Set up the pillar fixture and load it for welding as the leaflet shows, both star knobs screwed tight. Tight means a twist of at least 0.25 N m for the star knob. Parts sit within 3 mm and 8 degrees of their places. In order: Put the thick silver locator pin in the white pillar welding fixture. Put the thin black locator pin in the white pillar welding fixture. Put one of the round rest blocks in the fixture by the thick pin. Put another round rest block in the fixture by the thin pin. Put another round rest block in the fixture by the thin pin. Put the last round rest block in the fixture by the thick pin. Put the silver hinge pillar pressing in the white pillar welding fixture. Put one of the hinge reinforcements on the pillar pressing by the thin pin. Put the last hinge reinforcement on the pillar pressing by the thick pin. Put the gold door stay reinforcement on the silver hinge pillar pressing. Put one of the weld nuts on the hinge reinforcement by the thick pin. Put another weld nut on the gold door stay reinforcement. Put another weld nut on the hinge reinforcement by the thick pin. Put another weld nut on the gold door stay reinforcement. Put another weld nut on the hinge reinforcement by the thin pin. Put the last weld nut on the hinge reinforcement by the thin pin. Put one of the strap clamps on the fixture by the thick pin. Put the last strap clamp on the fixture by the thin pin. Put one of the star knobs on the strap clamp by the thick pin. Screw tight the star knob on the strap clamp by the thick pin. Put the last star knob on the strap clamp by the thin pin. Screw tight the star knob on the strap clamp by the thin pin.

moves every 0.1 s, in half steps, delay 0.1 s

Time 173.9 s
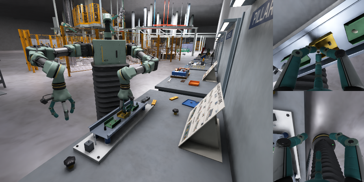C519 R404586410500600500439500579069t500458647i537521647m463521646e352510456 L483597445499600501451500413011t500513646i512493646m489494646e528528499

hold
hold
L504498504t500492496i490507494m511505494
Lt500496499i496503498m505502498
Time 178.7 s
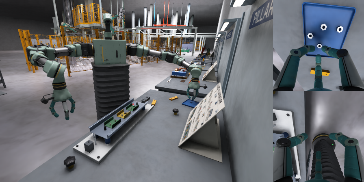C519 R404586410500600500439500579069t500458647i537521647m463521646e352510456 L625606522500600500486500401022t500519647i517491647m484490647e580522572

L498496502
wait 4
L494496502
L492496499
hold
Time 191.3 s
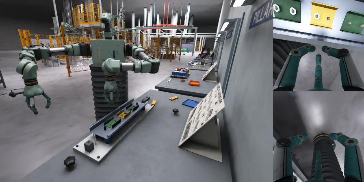C519 R354586428501600500470500595069t500458647i537521647m463521646e322510489 L459586451500600500518500402022t500519646i516491647m483491647e526528473

hold
hold
L506496502
L523486510500496500500
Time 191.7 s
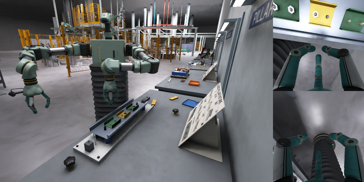C519 R354586428500600500470500595069t500458647i537521647m463521646e322510489 L459586451500600499518499402022t500519646i516491647m483491647e526528473

L550478522500492500500
L591478537500484500500
L626486552500478500500
L652498562500472500500
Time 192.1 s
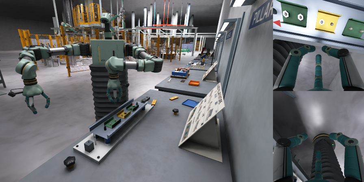C519 R354586428500600500470500595069t500458647i537521647m463521646e322510489 L474583457500600499527499404022t500519646i516491647m483491647e538526478

L661508567500472500500
L661514567500472500500
L659514565500472500500
L659516567502470500500
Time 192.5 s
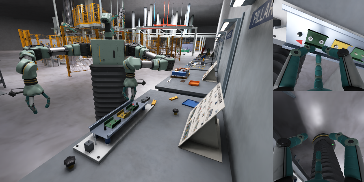C519 R355586428500600500470500595069t500458647i537521647m463521646e322510489 L497585466500600499540499408022t500519646i516491647m483491647e561526496

L659514567502470500500
L661516567502470500500
L661514567500472500500
L661516567500472500500
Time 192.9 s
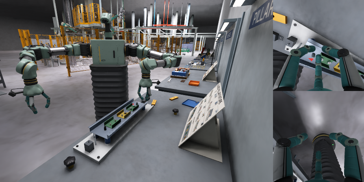C519 R355586428500600500470500595069t500458647i537521647m463521646e322510489 L523588477500600500555500417022t500519646i516491647m483491647e578522522

L659514567500472498500
L659514565500472498500
L659514565500470498500
L659514565500470500500
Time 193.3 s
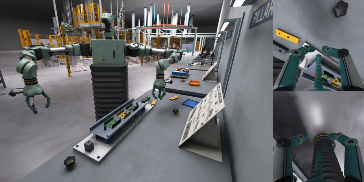C519 R355586428500600500470500595069t500458647i537521647m463521646e322510489 L550591488500600500568500427022t500519646i516491647m483491647e585512545

L659514567500470500500
L659514567500472500500
L659514567500472500500
L659514565500472498500e496468550
